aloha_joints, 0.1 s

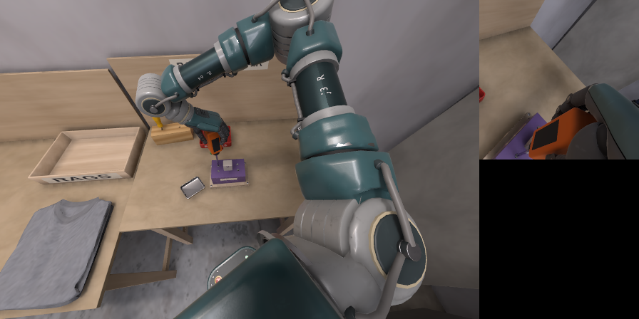R joints 113 31 -121 105 -80 105 -8, 464 -175 239, -2 -2 -100, -28 -96 2, 36, tips 10 20 124, 21 69 125, 4 73 125, -13 71 122, -28 68 109. Torso joints 802. Base. Head -35 56. Camera 111 -43 651, 46 -32 -83, -57 -82 0
[1.976, 0.547, -2.119, 1.841, -1.389, 1.841, -0.143, 0.37, 0.010, 0.020, 0.124, 0.021, 0.069, 0.125, 0.004, 0.073, 0.125, -0.013, 0.071, 0.122, -0.028, 0.068, 0.109, 0.802, 0.000, 0.000, 0.000, -0.604, 0.979]

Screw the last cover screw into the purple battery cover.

[1.966, 0.546, -2.124, 1.842, -1.387, 1.833, -0.126, 0.21, 0.020, 0.063, 0.107, 0.020, 0.049, 0.118, 0.004, 0.058, 0.121, -0.012, 0.063, 0.120, -0.028, 0.068, 0.109, 0.801, 0.000, 0.000, 0.000, -0.601, 0.978]
